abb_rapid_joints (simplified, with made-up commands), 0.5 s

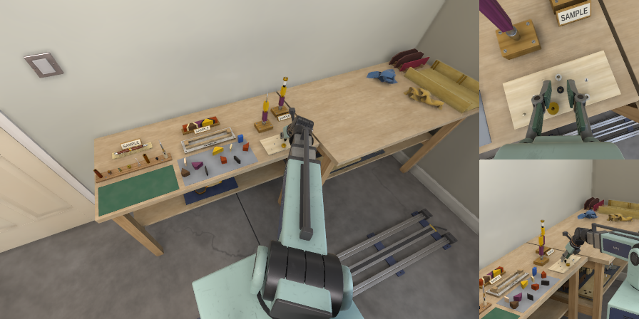R joints 36 79 54 55 15 -47 154, 627 -363 48, 55 -16 -82, -28 -96 0, 28. Torso joints 656. Camera 24 141 838, 56 -23 -80, -39 -92 0
MoveAbsJ [35.7,78.7,54.1,55.5,15.0,-46.6,153.6], v10, fine, tool0;
g_MoveTo 28.3;
Set_torso [656.1];

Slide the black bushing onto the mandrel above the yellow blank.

MoveAbsJ [35.7,77.9,54.8,56.1,14.3,-45.4,154.8], v20, fine, tool0;
g_MoveTo 7.3;
